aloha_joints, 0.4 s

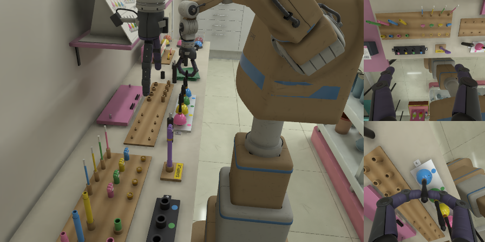R joints 88 71 -109 103 -70 -6 -26, 313 -461 127, 0 0 -100, -85 53 0, 8, tips 0 -13 129, 0 12 130. L joints 135 30 -106 110 -84 38 -103, 342 225 409, 0 0 -100, 0 -100 0, 126, tips 0 75 146, 0 -74 147. Torso joints 625. Base. Camera 216 854 677, 7 -85 -52, -99 -10 3
[2.354, 0.516, -1.857, 1.924, -1.458, 0.667, -1.794, 1.00, 0.000, 0.075, 0.146, 0.000, -0.074, 0.147, 1.535, 1.231, -1.898, 1.803, -1.215, -0.096, -0.458, 0.07, 0.000, -0.013, 0.129, 0.000, 0.012, 0.130, 0.625, 0.000, 0.000, 0.000]

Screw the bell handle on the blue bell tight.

[2.353, 0.517, -1.857, 1.925, -1.458, 0.666, -1.793, 1.00, 0.000, 0.075, 0.146, 0.000, -0.074, 0.147, 1.496, 1.230, -1.846, 1.794, -1.232, -0.103, 0.432, 0.00, 0.000, -0.006, 0.125, 0.000, 0.000, 0.123, 0.626, 0.000, 0.000, 0.000]
